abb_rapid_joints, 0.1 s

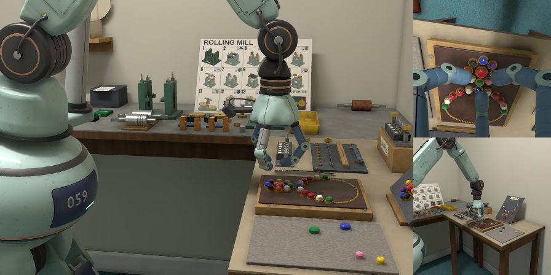R joints -15 27 108 -4 36 -63, 436 127 62, 0 0 -100, 15 99 0, 27, tips 0 -23 133, 18 10 132, -18 10 132. Torso joints 253. Camera 682 -789 367, -38 89 -25, 92 39 -1
MoveAbsJ [-15.4,27.5,108.1,-4.0,36.0,-62.7], vmax, fine, tool0;
g_MoveTo 27.0;
Set_thumb [0.0,-22.9,133.1];
Set_index [18.2,10.2,132.0];
Set_middle [-17.9,10.4,131.7];
Set_torso [253.3];

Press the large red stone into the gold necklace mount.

MoveAbsJ [-15.7,21.6,112.5,-3.9,37.6,-62.5], vmax, fine, tool0;
g_MoveTo 40.1;
Set_thumb [0.0,-28.0,134.1];
Set_index [24.5,13.7,132.7];
Set_middle [-23.7,13.8,132.4];
